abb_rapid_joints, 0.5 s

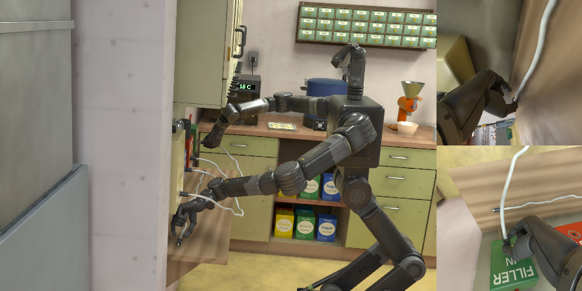R joints 86 49 -93 84 57 -66 -85, 622 -383 174, 69 -60 -39, -9 47 -88, 4, tips 15 33 124, 16 61 126, 7 45 62, -10 43 56, -22 42 51. L joints 60 31 -81 62 2 -67 44, 641 371 27, 8 74 -67, -99 2 -11, 16, tips 15 -25 125, 15 -69 125, 6 -43 74, -10 -41 66, -21 -40 60. Torso joints 297. Base. Camera 457 2012 794, 4 -97 -25, -100 -6 6
T_ROB_R: MoveAbsJ [86.3,49.3,-93.4,83.9,57.2,-65.7,-84.5], vmax, fine, tool0;
T_ROB_R: g_MoveTo 4.3;
T_ROB_R: Set_thumb [15.5,33.4,123.9];
T_ROB_R: Set_index [16.1,60.7,125.6];
T_ROB_R: Set_middle [6.8,44.8,62.5];
T_ROB_R: Set_ring [-10.5,43.3,55.5];
T_ROB_R: Set_little [-22.1,42.2,50.8];
T_ROB_L: MoveAbsJ [60.3,31.2,-81.0,62.3,2.3,-66.9,44.2], vmax, fine, tool0;
T_ROB_L: g_MoveTo 16.0;
T_ROB_L: Set_thumb [15.3,-25.0,124.6];
T_ROB_L: Set_index [15.0,-68.8,125.5];
T_ROB_L: Set_middle [6.4,-43.1,74.1];
T_ROB_L: Set_ring [-9.6,-40.6,65.8];
T_ROB_L: Set_little [-21.3,-39.5,59.8];
Set_torso [297.0];
Set_base [0.0,0.0,0.0];

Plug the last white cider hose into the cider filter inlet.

T_ROB_R: MoveAbsJ [86.1,47.3,-93.0,79.9,58.0,-64.9,-86.6], vmax, fine, tool0;
T_ROB_R: g_MoveTo 0.0;
T_ROB_R: Set_thumb [14.3,46.7,119.8];
T_ROB_R: Set_index [18.4,45.6,120.5];
T_ROB_R: Set_ring [-10.7,43.6,55.3];
T_ROB_R: Set_little [-21.7,42.1,50.8];
T_ROB_L: g_MoveTo 15.8;
T_ROB_L: Set_thumb [15.3,-25.5,124.6];
T_ROB_L: Set_index [14.8,-69.0,125.2];
T_ROB_L: Set_middle [6.3,-43.2,74.4];
T_ROB_L: Set_ring [-9.7,-40.4,65.3];
T_ROB_L: Set_little [-21.1,-39.5,60.0];
Set_base [-0.1,0.0,0.0];
